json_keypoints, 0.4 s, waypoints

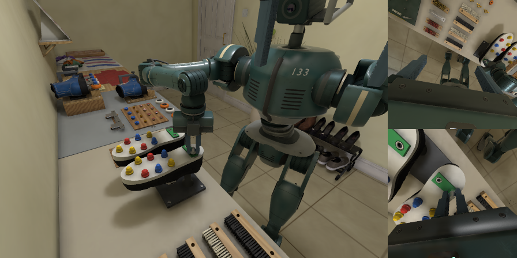R 385 -111 174, -1 0 -100, -68 73 1, 16. L 470 151 481, 0 0 -100, 0 -100 0, 110. Base. Camera 728 203 527, -63 -58 -52, -68 74 1
{"right": {"points": [385.5, -111.5, 293.7, 396.8, -124.1, 173.6, 372.4, -98.0, 173.9]}, "left": {"points": [470.4, 151.5, 601.4, 470.4, 86.5, 481.3, 470.5, 216.5, 481.4]}, "base": [0.0, 0.0, 0.000]}

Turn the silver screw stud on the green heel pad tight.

{"right": {"points": [385.3, -112.0, 293.5, 388.1, -120.6, 173.5, 381.1, -101.9, 173.6]}, "left": {"points": [470.3, 151.5, 601.4, 470.4, 86.5, 481.4, 470.4, 216.5, 481.4]}}
